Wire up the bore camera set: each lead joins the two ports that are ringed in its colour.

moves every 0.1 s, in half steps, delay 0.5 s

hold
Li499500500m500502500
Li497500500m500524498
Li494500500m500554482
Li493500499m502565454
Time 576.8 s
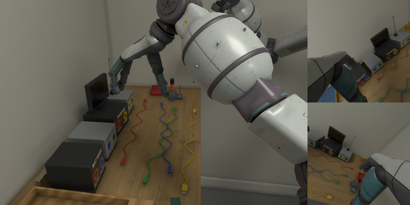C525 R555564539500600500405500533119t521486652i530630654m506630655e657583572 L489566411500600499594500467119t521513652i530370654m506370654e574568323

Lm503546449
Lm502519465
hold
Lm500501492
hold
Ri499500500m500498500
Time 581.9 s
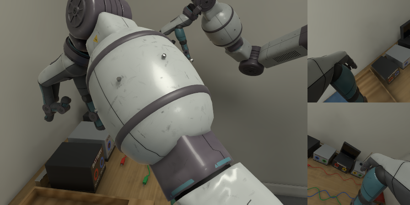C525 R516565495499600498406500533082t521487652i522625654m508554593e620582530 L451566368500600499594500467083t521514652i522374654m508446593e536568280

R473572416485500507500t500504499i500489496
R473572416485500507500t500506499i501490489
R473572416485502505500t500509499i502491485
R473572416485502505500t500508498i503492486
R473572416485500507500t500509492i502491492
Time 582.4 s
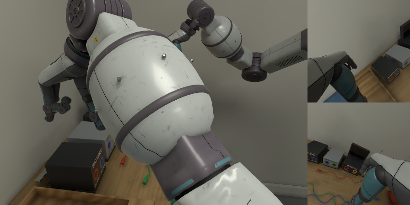C525 R510580478495599484406500533060t522501654i521610655m508554593e621594522 L451566368500600499594500466083t521514652i522374654m508446593e536568280

R473572416485500507500t502510484i502491496
R473572418485502507500t502510482i501491499
R473574418487502507500t501509488
R474574422487500505500t500509495i500495500
R475572426485500505500t500509499e512536447
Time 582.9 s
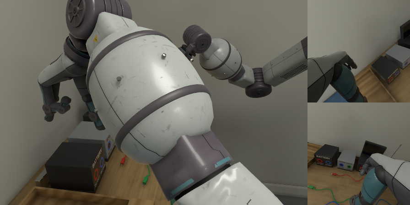C525 R502600453490595470406500534038t522514651i525591636m508554593e621608507 L451566368500600499594500466083t521514652i522374654m508446593e536568280

R478570431485502507500t500507500e516534450
R481570437487502507500t500503500
R483572444487500507500t500502500
R485572454487500505500t500503500
R489562466489502504500t501502499i501497499m500500499
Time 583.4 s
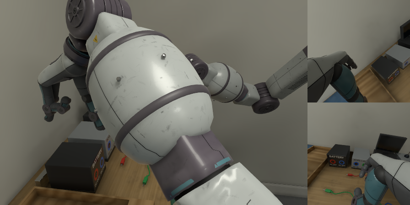C525 R495619431486590458406501534017t524530633i526581635m508554593e623619491 L451566368500600499594500466083t521514652i522374654m508446593e536568280

R491544477493502504500t501500500i500500501
R496522489t500501500i500501500
hold
Rt500501500
hold
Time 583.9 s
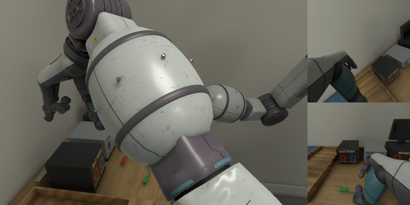C525 R491635418482584449406501535011t524535633i526580635m508554593e627627480 L451566368500600499594500466083t521514652i522374654m508446593e536568280

R500502498
R496508478
R492514459
R490520449500502502500e489506467
R491522455e487500486
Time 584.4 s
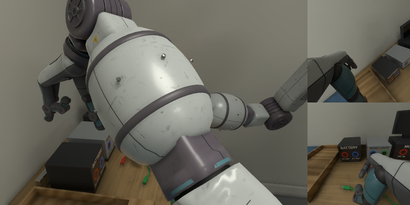C525 R490639416481583447406501535010t524536633i526580635m508554592e628628478 L451566368500600499594500466083t521514652i522374654m508446593e536568280

R494526471e487492509
R497530484e494494511
R499532496e503500504
R500528498e505504497
R500518500
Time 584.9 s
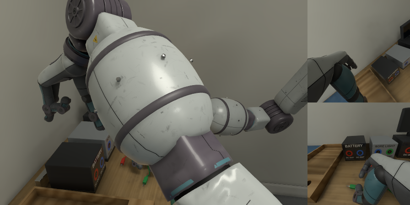C525 R488643407480583447407500536010t524536633i526580635m508554592e626629473 L451566368500600499594500467083t521514652i522374654m508446593e536568280

hold
hold
hold
Ri500499500
Rt499504500i500495500
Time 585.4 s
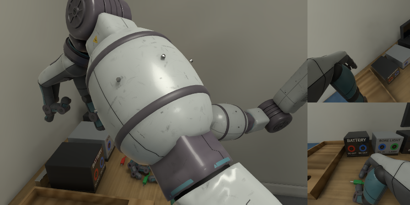C525 R488649405480582447407500536010t525537633i526580635m508554592e626628474 L451566368500600499594500466083t521514652i522374654m508446593e536568280

hold
Ri500495500
Ri501495500
R500502500t499502500i500495500
Rt499503500i501495500
Rt499503500i500495500m500500501
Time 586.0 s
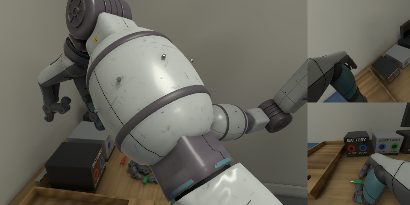C525 R488649405480582447407500536005t525539633i526576635m508554592e626628474 L451566368500600499594500466083t521514652i522374654m508446593e536568280

R498502500t500502499i501497498
Rt501512494i502489493m500500497
Rt502520490i504482488
Rt502521490i504481488m501500496
Rm501500496
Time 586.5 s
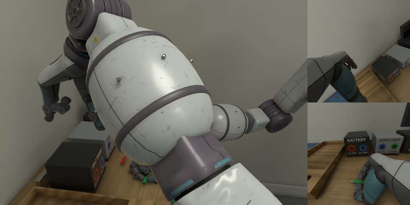C525 R488649404480582447407500536000t525541633i527570636m508554593e626628474 L451566368500600499594500466083t521514652i522374654m508446593e536568280

Rt502521488i504480486m500500496
R500502500t503523487i505477485m500500496
Rt502522489i504478487m500500496
Rt501518491i503482489m500500496
R500498500t502521489i504479487m500500496
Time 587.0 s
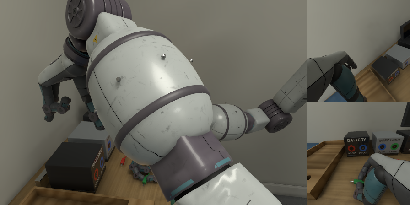C525 R488649405480582447407500536000t525543632i528570635m509554588e626628474 L451566368500600499594500466083t521514652i522374654m508446593e536568280

R500484500t503523487i505477485m500500497
R498468502500502500500t503522488i504478486m500501497
R499456504500510500500t502518490i503482488m500501497
R498454509500516500500t502514493i503485491m500501497e495502487
R497452515500524500500t501512494i502487492m500501498e491498494
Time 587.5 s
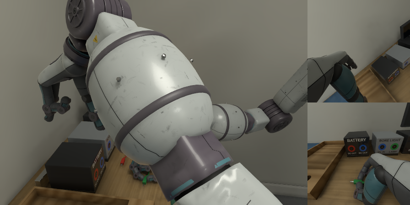C525 R488649405480583447407500536000t525543633i528570636m509554581e626628474 L451566368500600499594500466083t521514652i522374654m508446593e536568280

R496450521500532500500t501511495i500488493m500501500e482492504
R495458527500536500500t502513494i501487492e481490508
R495468534500538500500t503516492i503484490m500500501e480488510
R493478538500538500500t503518491i504482489e480488512
R492484540500538500500t503520489i502480487m500500501e478488511
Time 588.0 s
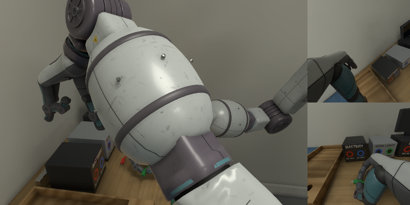C525 R487637407472582450413500549000t524543633i527570636m509556577e624628472 L451566368500600499594500466083t521514652i522374654m508446593e536568280

R492490540502536500500t503522488i503478485e483494495
R492494542502536498500t504523487i505477484e486500480
R492496542502538498500e481496486
R493500544502538500500e475490499
R489500545502538500500e476492495
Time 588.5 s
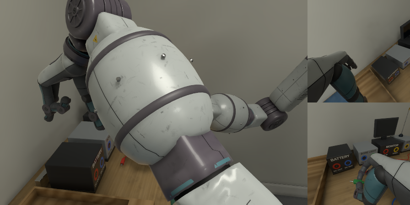C525 R485631416459582460431501573000t524543633i527570636m509556578e620626475 L451566368500600499594499466083t521514652i522374654m508446593e536569280

R489502547500538500500e479496478
R490502543500538500500e479500468
R490502541502538500500e477500466
R488506541502538498500e474498464
R486508542502538498500e472494465
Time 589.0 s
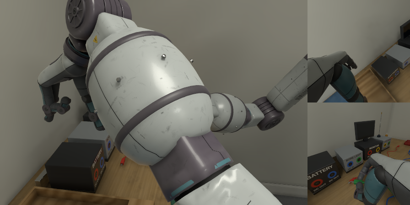C525 R482629428448582476459501591000t524543633i527570636m509556578e615624473 L451566368500600499594500466083t521514652i522374654m508446593e536568280

R484508542502538500500e470492465
R484514540502538500500e468492464
R482522534500538500500e465490460
R477524529500536500500
R474524524500532500500
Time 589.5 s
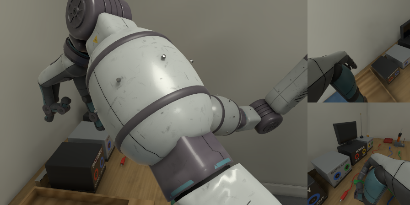C525 R479630440443582494491501600000t524543633i527570636m509556578e610624465 L451566368500600499594500466083t521514652i522374654m508446593e536568280

R473524518502524498500
R470518514502514500500
R469508508500506500500t504521489i504479486e468478502
R479502506t505523487i505477484e476482513
R492500502500500500500t504521489i504479486
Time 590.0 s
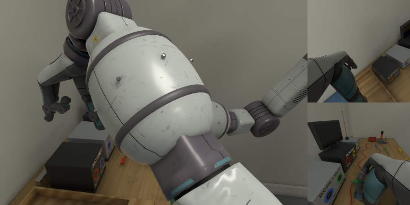C525 R473636450445582513525501597000t524543633i527570636m509556578e601621455 L451566368500600499594500467083t521514652i522374654m508446593e536568280

hold
Rt503517492i503483489m500500499
Rt503513494i502486492m500500498
Rt503510495i502489493m500500499
R493500504500500502500
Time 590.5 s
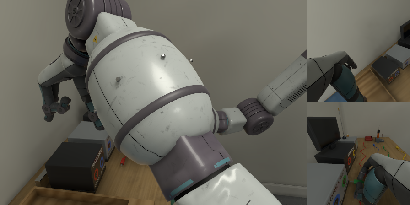C525 R468638452446582516530501595000t525543633i528570636m509556578e595617454 L451566369500600499594499466083t521514652i522374654m508446593e536568280

R482498504501500506500t502511495m500500501
R476496505501500506500
R480498502
R484498503e486490503
R486500501e486486511
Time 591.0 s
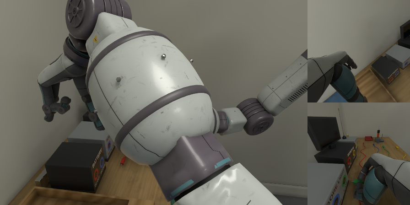C525 R468638452445582516530501595000t526543633i528569636m509556577e595617454 L451566368500600499594500466083t521514652i522374654m508446593e536568280

R488500502e488488513
Rt502512495i501488493
Rt503514493i502485491m500500501
Ri502486491
Rt502511495i502489494
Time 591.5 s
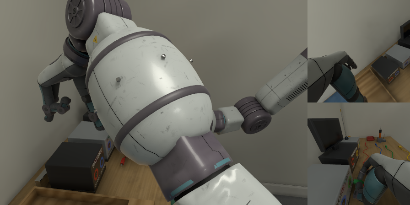C525 R463637453443581517530501595000t525543633i528569636m509556578e591614454 L451566368500600499594500466083t521514652i522374654m508446593e536568280

hold
hold
hold
hold
hold
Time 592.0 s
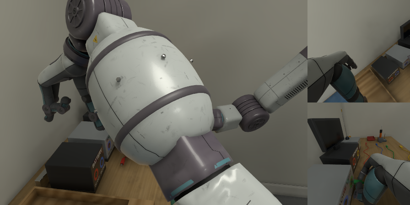C525 R462637453443581517530501596000t525543633i527569636m509556579e591614455 L451566368500600499594500466083t521514652i522374654m508446593e536568280

R496500501
R492500502
R484500503t503512494i503488492e486488503
R478502504t503515493i503486491e479482508
R480500504t504517492i503483490e483484508
Rt504519491i503481488e490492502
Rt505521489i504479486
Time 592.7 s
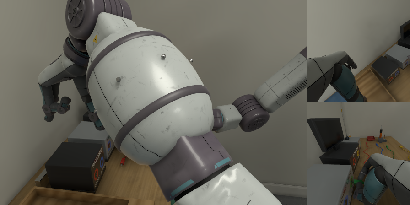C525 R462637453443581517530501595000t525543633i527570636m509556579e590613455 L451566368500600499594500466083t521514652i522374654m508446593e536568280

Rt505523487i504477484
R498502500
hold
R498502500
hold
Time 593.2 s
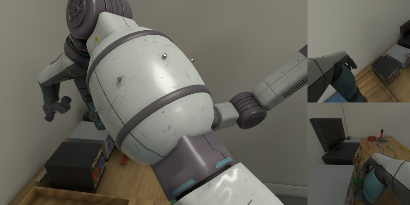C525 R459637453443580517530501595000t524543633i528570636m509556579e588611456 L451566368500600499594500466083t521514652i522374654m508446593e536569280

R500500500500500500500
hold
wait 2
Rt505522488i504478485
Rt503511495i502489494
Rt500499500i500499500
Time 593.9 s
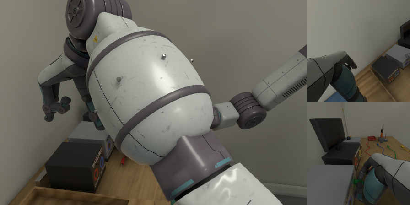C525 R459637453443580517530501595000t524543633i528570636m509556579e588611456 L451566368500600499594500466083t521514652i522374654m508446593e536568280

Ri500501500
hold
Rt500499500i500501500
Rt500499500i499502500
Rt500495500i499506499m500500501
Rt500491500i498510499m500499506
Rt500494500i499507499m500498509
Rt500499500i499503500m500498509
R498500500t500502500m500500507
R498502502t500502500m500500505
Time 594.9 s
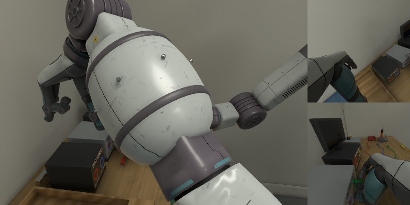C525 R459637453443580517530501595005t524540633i527574636m509556579e588611456 L451566368500600499594500466083t521514652i522374654m508446593e536568280

R508492500
R524476497500498500500
R539466492500490500500
R551472488500478500500
R552482485500468498500e556528556
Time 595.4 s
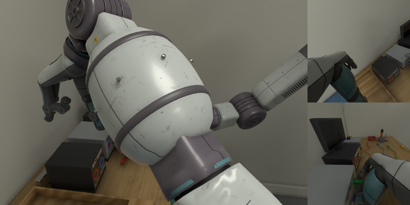C525 R459637454443580517530501595011t524536633i526580635m509554592e588611456 L451566368500600499594500466083t521514652i522374654m508446593e536568280

R544488485500464498500e555520560
R530490486502462500500e548514558
R521496483500460500500e544508554
R513500485500460498500
R507496484500460498500
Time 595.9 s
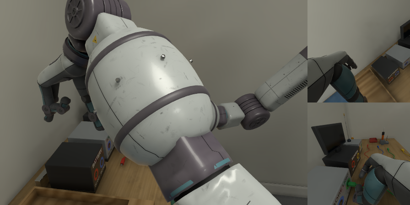C525 R470631450441581507513501599011t524536633i526580635m509554592e597617464 L451566368500600499594500466083t521514652i522374654m508446593e536569280

R505498485500460498500
R505500485500460500500e525492554
R501500485500460500500
R499502486498460498500
R499502484498460498500
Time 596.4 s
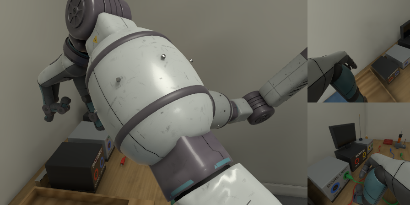C525 R475630445443581487478500598011t524536633i526580635m509554592e608618478 L451566368500600499594500466083t521514652i522374654m508446593e536568280

R499506486500460500500
R501510485500460500500e514478550
R502516487498460498500e511474553
R502522489498462498500
R502532491498464500500
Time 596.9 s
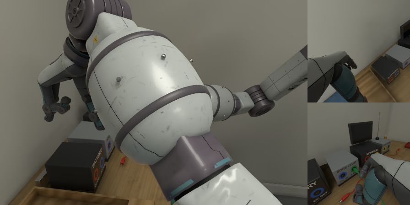C525 R475630440452582469446500584011t524536633i526580635m509554592e613616490 L451566368500600499594500466083t521514652i522374654m508446593e536568280

R503534493500470500500
R502528498500478500500
R500514498498488500500
hold
R500502500
